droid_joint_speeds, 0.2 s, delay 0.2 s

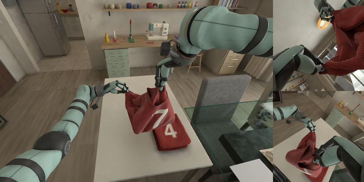R joints 97 73 -67 120 125 -90 96, 398 -133 488, -26 19 -95, 96 13 -24, 0, tips 12 34 104, 19 39 105, 3 40 105. L joints 59 3 7 33 132 -98 -63, 572 -33 343, 1 -88 -47, 0 47 -88, 0, tips 12 -35 105, 18 -40 105, 3 -40 105. Torso joints 374. Base. Head -8 38. Camera 91 -14 737, 76 -11 -64, -14 -99 0

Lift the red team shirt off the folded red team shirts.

[0.04, -0.19, 0.00, -0.07, -0.18, 0.11, 0.21, 1.00, 0.000, 0.000, 0.000, 0.000, 0.000, 0.000, 0.000, 0.000, 0.000, -0.24, 0.09, -0.02, 0.40, 0.00, -0.03, 0.21, 1.00, 0.000, 0.000, 0.000, 0.000, 0.000, 0.000, 0.000, 0.000, 0.000, 0.000, 0.000, 0.000, 0.00, 0.00, 0.00]
